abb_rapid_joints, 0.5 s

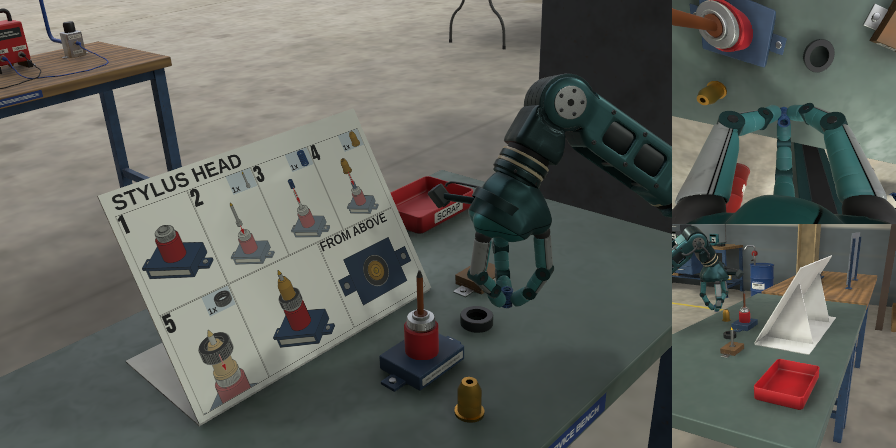R joints -39 23 104 23 -93 152, 404 316 956, 0 0 -100, -25 -97 0, 9, tips 0 -13 152, 11 6 152, -11 6 152. Torso joints 724. Camera -39 997 1448, 67 -60 -43, -69 -71 -8
MoveAbsJ [-38.9,22.7,104.4,22.8,-92.9,151.6], vmax, fine, tool0;
g_MoveTo 9.1;
Set_thumb [0.0,-13.1,151.8];
Set_index [11.1,6.4,152.2];
Set_middle [-11.0,6.3,152.2];
Set_torso [723.7];

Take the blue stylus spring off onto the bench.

MoveAbsJ [-38.9,18.6,96.9,22.9,-82.1,147.0], vmax, fine, tool0;
g_MoveTo 0.0;
Set_thumb [0.0,-3.3,147.1];
Set_index [-1.9,-1.0,145.0];
Set_middle [2.0,-1.1,145.1];
